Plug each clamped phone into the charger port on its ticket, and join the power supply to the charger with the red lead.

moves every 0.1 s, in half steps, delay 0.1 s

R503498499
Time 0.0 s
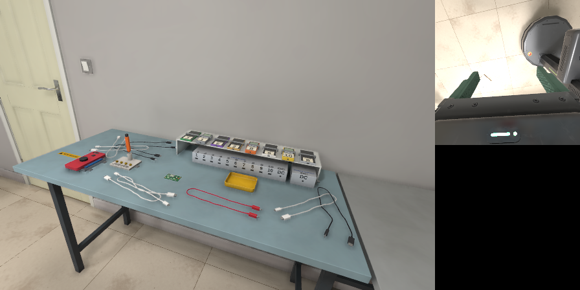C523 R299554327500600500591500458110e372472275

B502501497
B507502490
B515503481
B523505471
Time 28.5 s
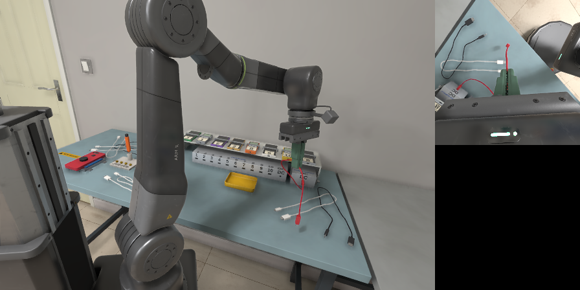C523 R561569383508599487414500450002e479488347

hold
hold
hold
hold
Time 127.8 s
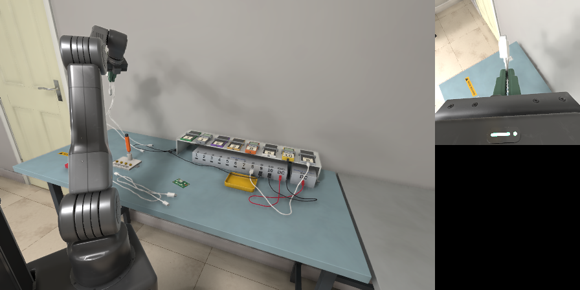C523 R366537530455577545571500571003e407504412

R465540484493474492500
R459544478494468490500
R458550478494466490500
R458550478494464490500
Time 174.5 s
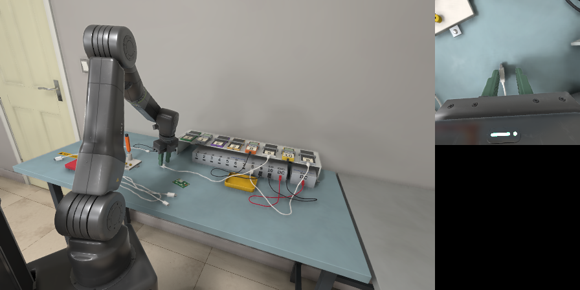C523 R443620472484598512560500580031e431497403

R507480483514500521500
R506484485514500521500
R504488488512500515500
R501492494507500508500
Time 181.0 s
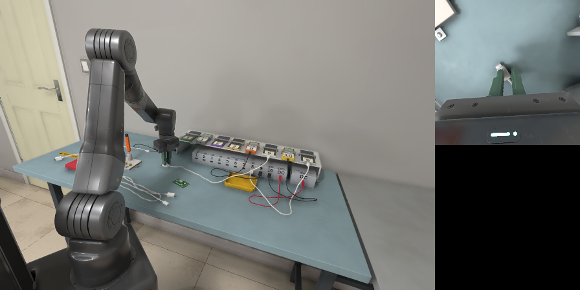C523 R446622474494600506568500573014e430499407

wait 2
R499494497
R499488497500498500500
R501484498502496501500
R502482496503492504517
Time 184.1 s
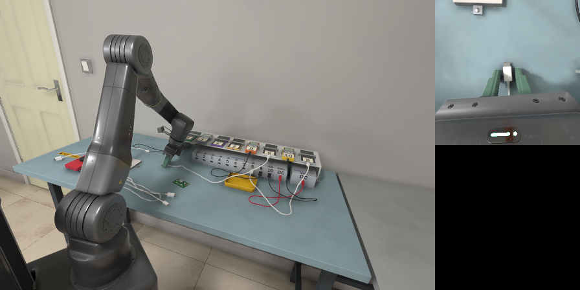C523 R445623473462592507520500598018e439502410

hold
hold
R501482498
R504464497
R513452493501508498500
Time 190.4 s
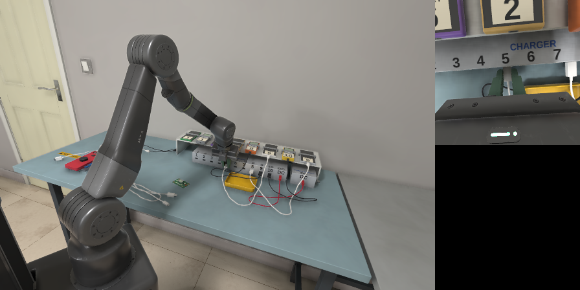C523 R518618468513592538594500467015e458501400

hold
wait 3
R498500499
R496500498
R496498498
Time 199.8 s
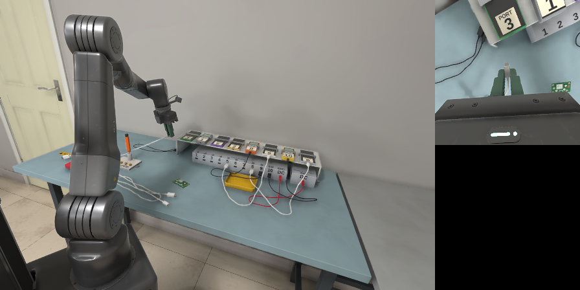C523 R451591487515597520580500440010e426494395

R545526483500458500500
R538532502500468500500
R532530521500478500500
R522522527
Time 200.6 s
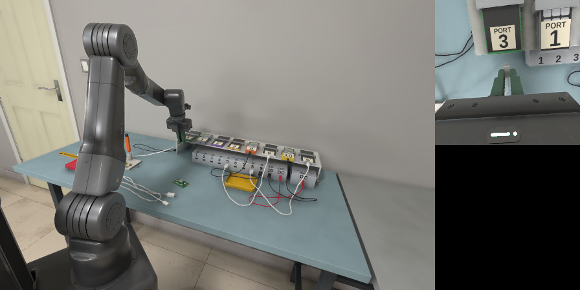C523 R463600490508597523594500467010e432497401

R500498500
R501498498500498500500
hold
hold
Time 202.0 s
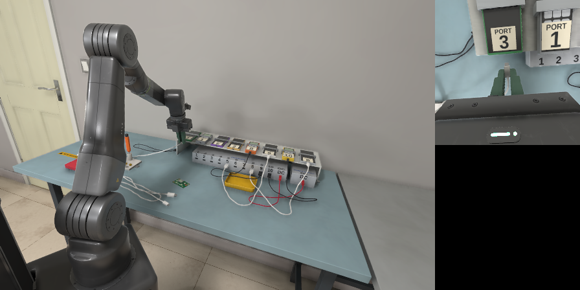C523 R463600491508597523595500467010e432497401

R505500516
R506498514
R507498513
R505498512
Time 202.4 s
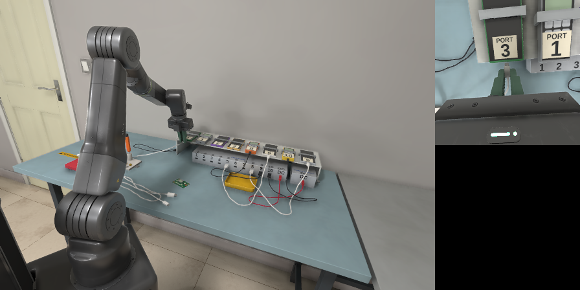C523 R464601494508597524595500467010e433498404

R506500514505500498500
R508500520
hold
hold
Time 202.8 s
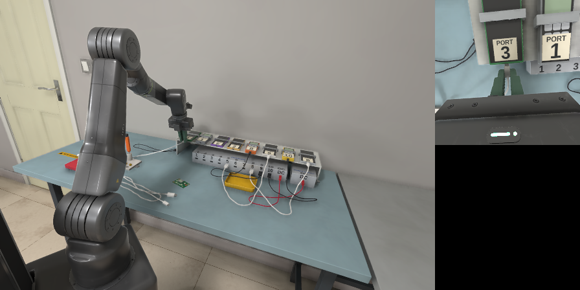C523 R464600495508597523595500467010e433499405

hold
hold
R508500520508500498500
R509500525511500497500
R509500525
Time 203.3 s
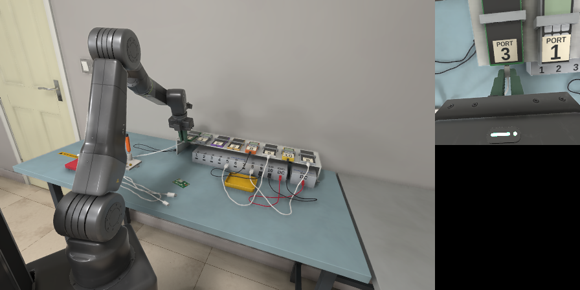C523 R464601495508597524595500467010e433499405

hold
hold
hold
R504498509503500499500
R501498498500500500500
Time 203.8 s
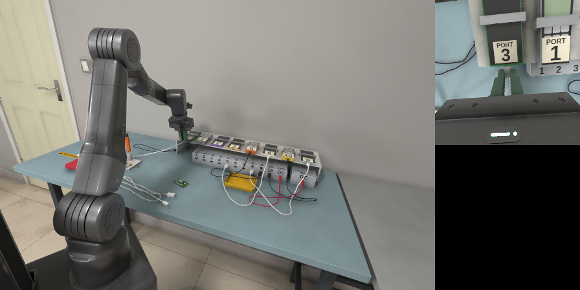C523 R464601496509596525594500467010e433499406

R500500496500500500500
hold
R499500497
hold
R499500497500500500510
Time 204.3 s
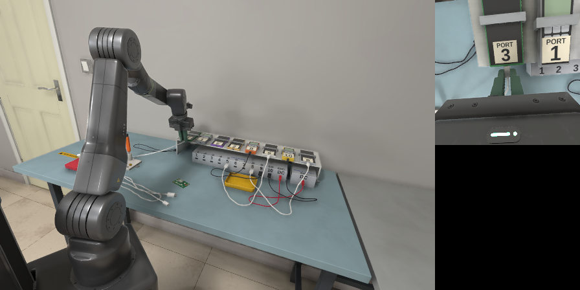C523 R464601496509597524594500467010e433499405

hold
hold
hold
hold
hold
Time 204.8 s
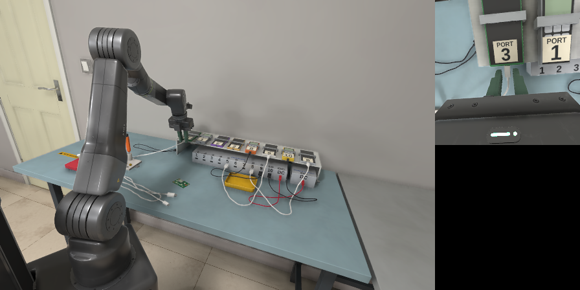C523 R464601496509597524594500467020e433499405

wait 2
R498484492
R494468486
R483456480500494500500
R467450480500486500510
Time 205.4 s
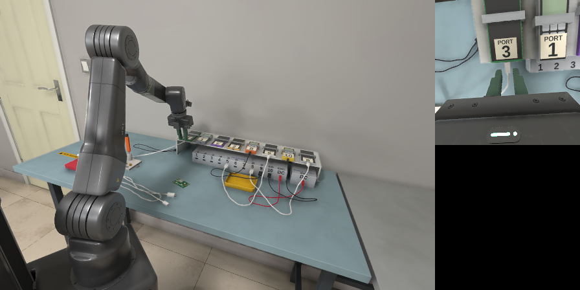C523 R463597494508597524595500468020e433497403

R449444482500478500500
R430444483500470500500
R413448481502460501500
R398456480502452501500
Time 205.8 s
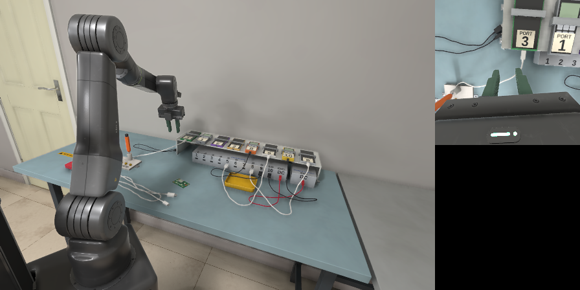C523 R451585491504597526599500486030e429493394

R388468477502448501500
R383480477502446501500
R381488478502446501500
R379496477502446501500
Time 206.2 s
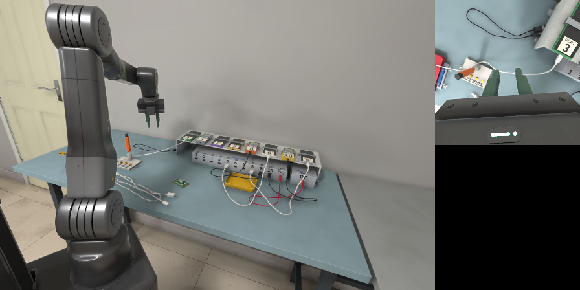C523 R426579486494596527597500524030e424491385

R381498478502444501500
R381500478499444502500
R381502478499446502500
R382506476501446503500
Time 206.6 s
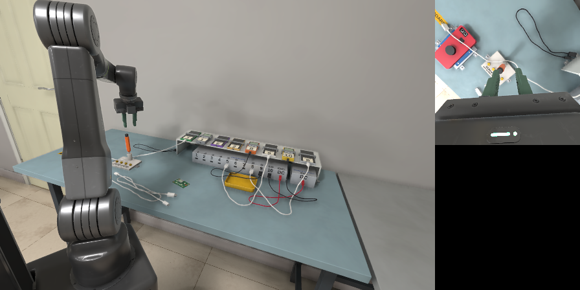C523 R400579482484596522579499561030e420490382

R383512477501446503500
R385520478501446503500
R397534482501452503500
R412542483501458503500
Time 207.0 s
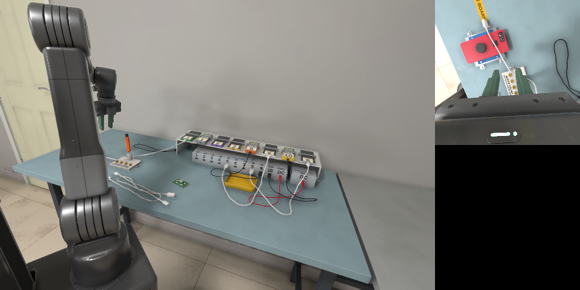C523 R375583477475596514549500587030e414491384

R431544486501468503500
R445538489499476502500
R460526490499482502500
R472516494502490501500
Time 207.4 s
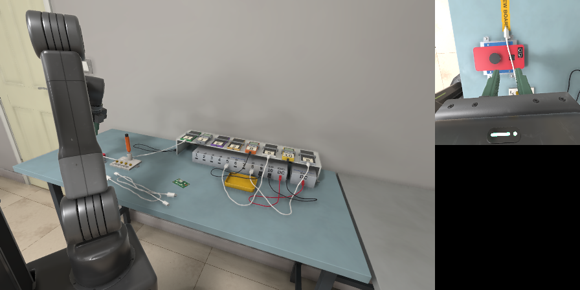C523 R361592474472596508528500596030e407494390

R487506495502496501500
hold
hold
hold
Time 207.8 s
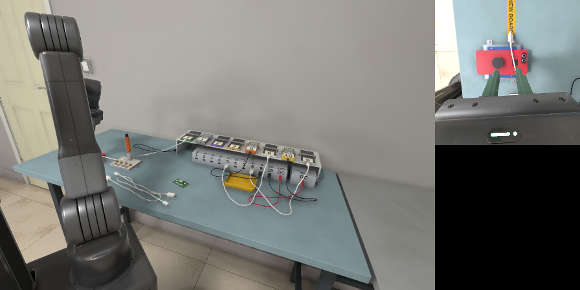C523 R358593473472596508525500597030e405495391

hold
hold
R502500501
R504500502
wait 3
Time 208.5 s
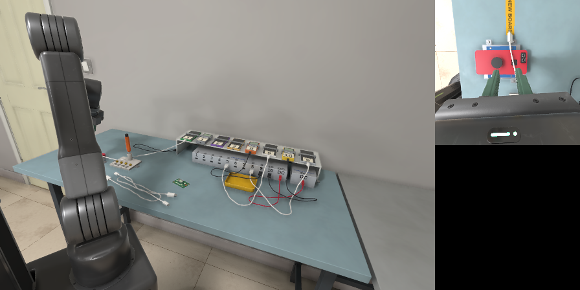C523 R358593474471596508525500597030e405495391

R495504504494504499497
R488510510486508497500
R478518520476512494500
R470524527467516494500
R461530536458518494500
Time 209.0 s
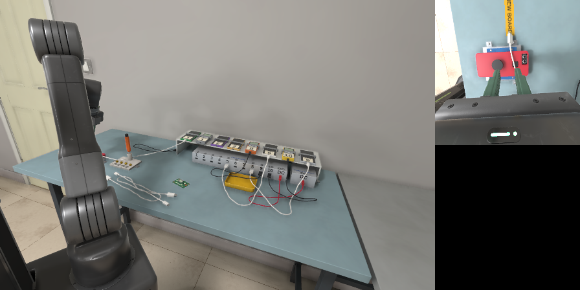C523 R355595476474597500531508595027e401498398

R457534538455520495500
R457534538456518497500
R463532532459516501500
R471536521470512502500
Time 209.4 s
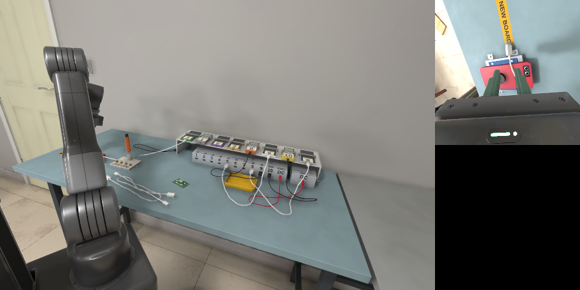C523 R346602484476593473544535583027e390514418

R477540506481508501500
R483538493490504502500
R490532488
R498518492
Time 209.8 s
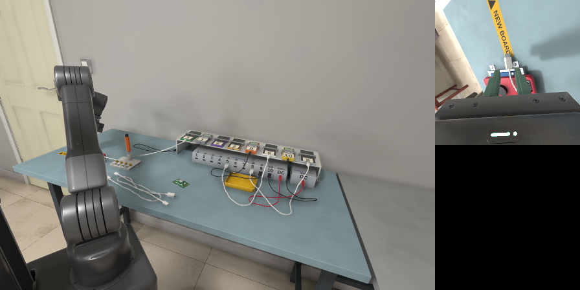C523 R341611487474587459549549572027e386525428

R499506497
hold
hold
R498506495502496501496
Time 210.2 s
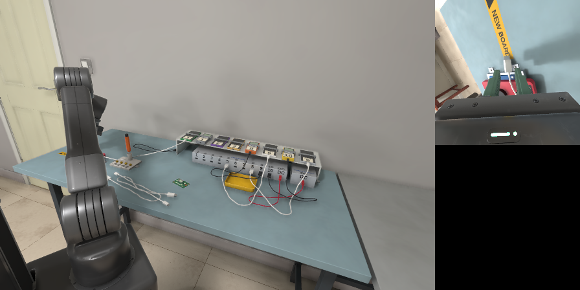C523 R340613486473587459549549572027e385526429

R496516491502494501500
R491526486502492501500
R491532484502492501500
R492528485
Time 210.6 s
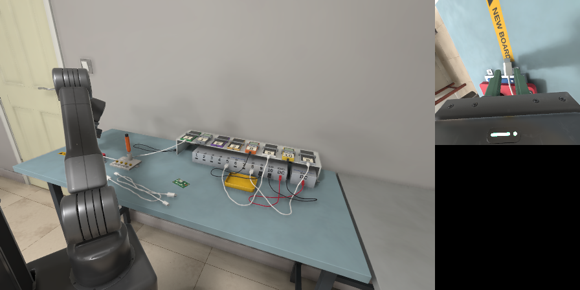C523 R339618484475587459545548575023e384527429

R497520489
R498508495502500501500
hold
hold
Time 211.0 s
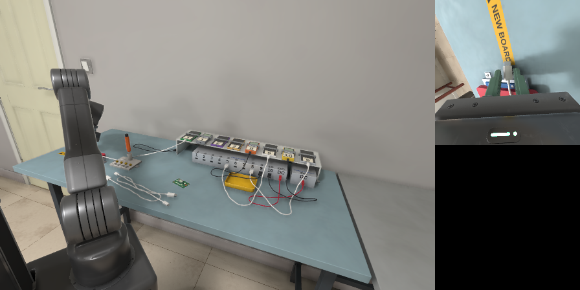C523 R338621483475588459544548576023e383527428

R500504496499500502477
hold
hold
hold
hold
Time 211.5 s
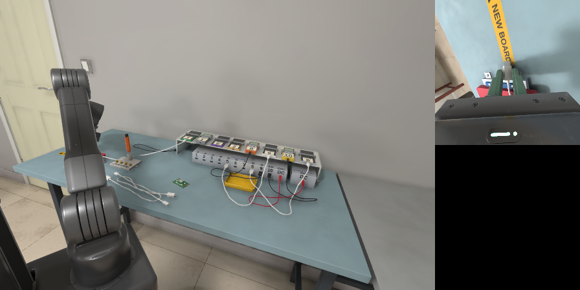C523 R338621482475588459544548576017e383527428

hold
R502488501
R505470507501500498500
R511452517505500498500
R515446524510502498500
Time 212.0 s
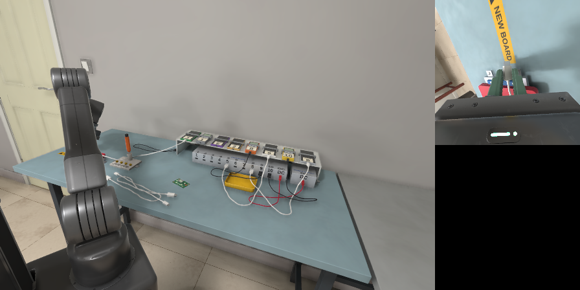C523 R338617484475588459544548576016e383527428

R519460533522504496500
R522478539537504495500
R523492542544504494500
R524498544548504494500
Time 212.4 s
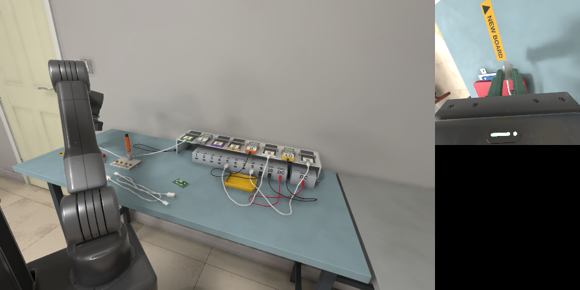C523 R342610491477595478547531583016e386521424

R523500546550502495500
R522500548550500495500
R524502549551498493500
R526506550548498494500
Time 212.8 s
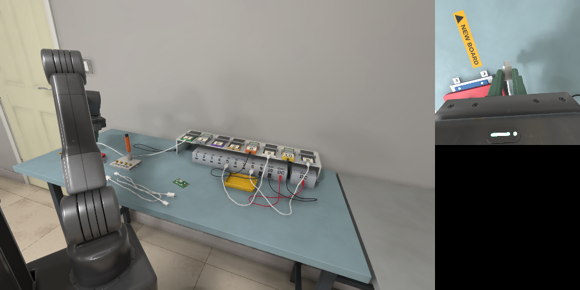C523 R347611501481597513548498588016e389513416

R524518549539498496500
R525532547527496496500
R522542543514498499500
R520544535
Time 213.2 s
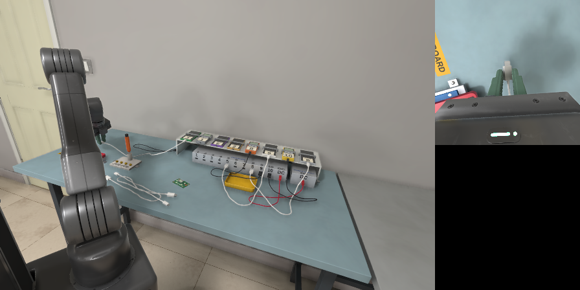C523 R352616512483592536546474585016e389513416

R512538520
R506526506
R503512499
hold
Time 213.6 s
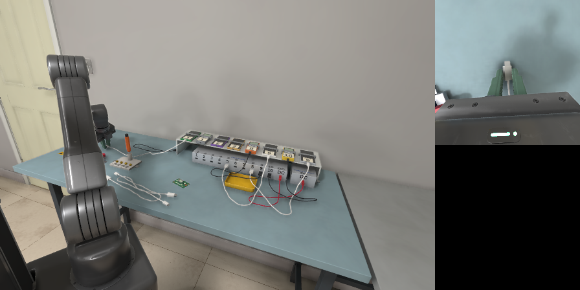C523 R354623516483591537546474585016e388517421

hold
R501498498
hold
hold
hold
R501498498500500500510
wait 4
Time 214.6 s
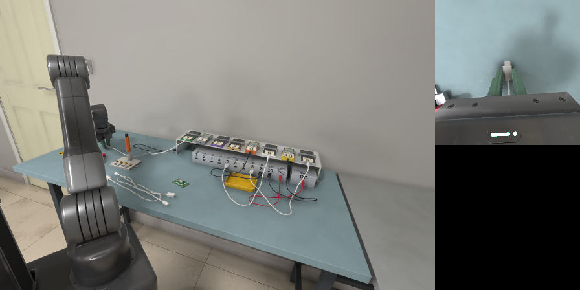C523 R354622516483591537546474585022e388517421

R501502498
hold
hold
R501502498499500502500
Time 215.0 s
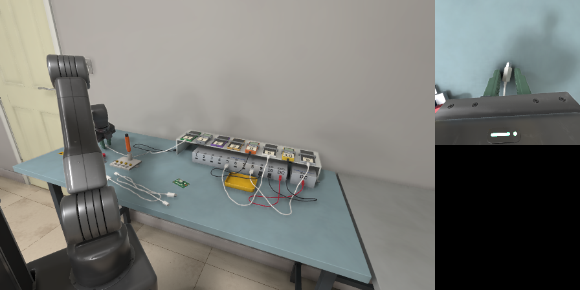C523 R354622516483591537546474585026e388517421

R501504498492500507500
R501506498486500513500
R501506498483500516500
R499506497479498518500
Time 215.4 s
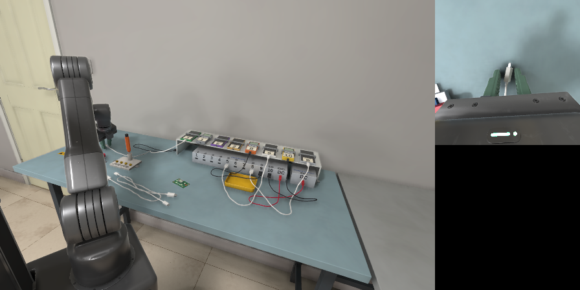C523 R354623516477592531547482586026e390518422

R499504497479498518500
R498504499483500516500
hold
hold
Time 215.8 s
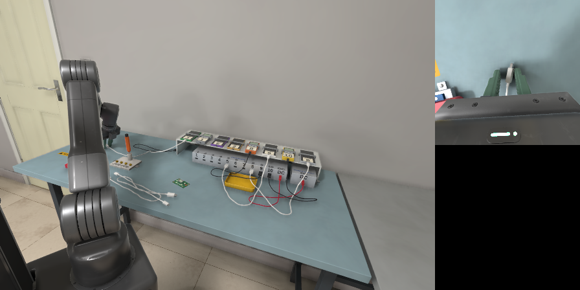C523 R354624516466592519548500588027e393520427

R498500499500500500500
hold
hold
R501500498
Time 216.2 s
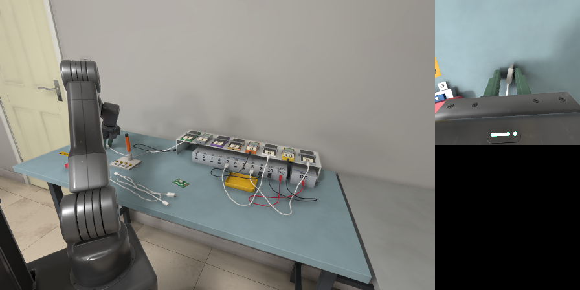C523 R354624516466592518548500588026e393521427

R500496500500500500505
R503486504
R506474506500502500500
R512466504502512501500
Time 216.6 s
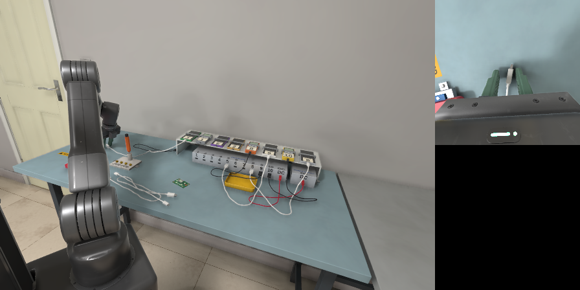C523 R354622516467593518548500588031e393521427

R512464502502518501500
R512470499500520500500
R510478498500516500500
hold
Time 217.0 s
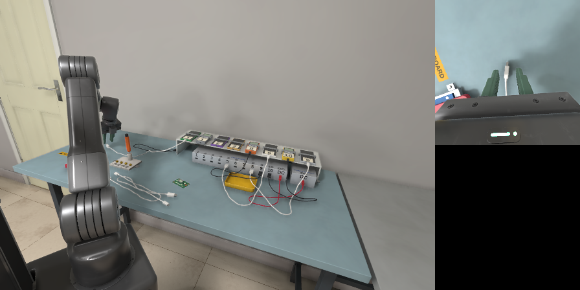C523 R356616517469592523559500581031e395517424

R501494498500502500500
hold
R501498498
R501500498498500499482
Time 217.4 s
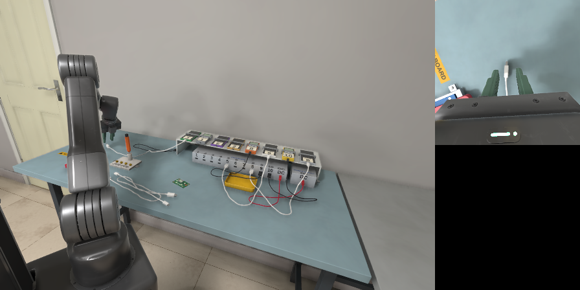C523 R356615517469592523560500580031e395516423

R499502497496502495500
R497504496492506489500
R496506495487508482500
R494506494481510476500
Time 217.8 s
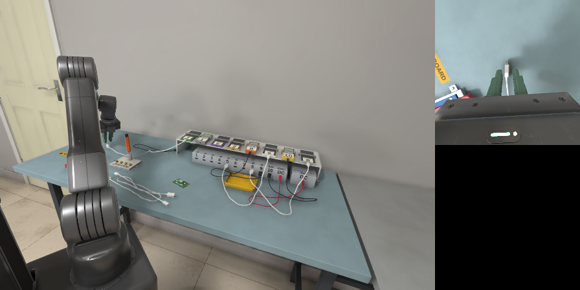C523 R356615516475595520563500578013e393518424

R492508494477512474500
R492510494479512475500
R497512494483508482500
R500514496489506487500
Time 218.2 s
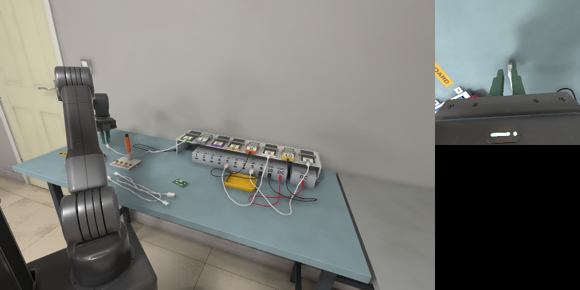C523 R354618515494600506569500573013e386526429

R499514497
R501514498
R505506503500500500500
R508500506
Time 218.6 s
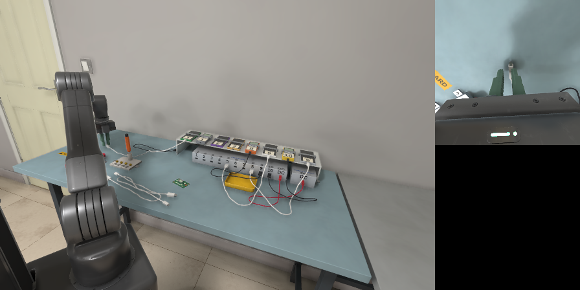C523 R354621515498600502570500571013e384530431

R510502507
R510504507
R510504507
R508506506
